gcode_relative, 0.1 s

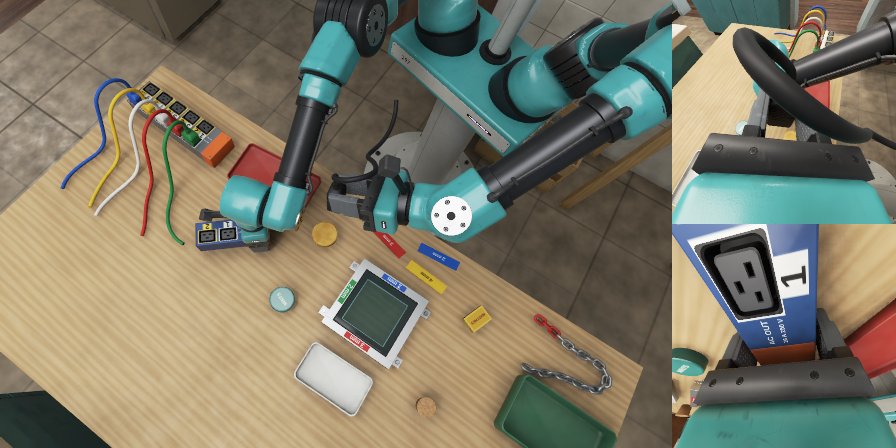R 800 -4 15, 0 -1 -100, -55 -83 1, 67. L 680 130 288, 51 -81 -29, -86 -46 -22, 33. Camera 885 317 895, -25 -24 -94, -75 66 4

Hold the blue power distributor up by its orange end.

T1 G91 G1 X0.0 Y0.0 Z0.0 A0.0 B0.0 C0.0 S26.7
T2 G91 G1 X0.0 Y0.0 Z0.0 A0.0 B0.0 C0.0 S23.2
